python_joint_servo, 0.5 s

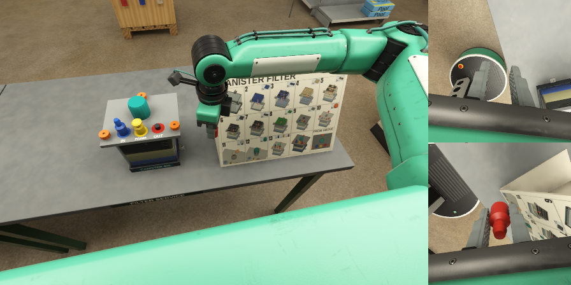R joints 87 32 -88 119 89 -92 21, 457 -74 202, -1 0 -100, 92 -40 -1, 26. L joints 112 92 -94 119 -82 107 -90, 401 504 317, -1 1 -100, 88 -48 -1, 28. Torso joints 658. Base. Camera 124 -12 637, 55 -11 -83, -19 -98 0
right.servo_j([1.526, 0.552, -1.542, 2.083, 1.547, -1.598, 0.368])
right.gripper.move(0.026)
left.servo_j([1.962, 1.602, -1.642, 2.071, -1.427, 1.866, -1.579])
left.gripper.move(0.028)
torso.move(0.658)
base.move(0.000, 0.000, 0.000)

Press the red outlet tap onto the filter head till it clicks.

right.servo_j([1.628, 0.235, -1.478, 1.766, 1.646, -1.669, 0.083])
right.gripper.move(0.014)
left.servo_j([1.962, 1.602, -1.642, 2.073, -1.426, 1.865, -1.577])
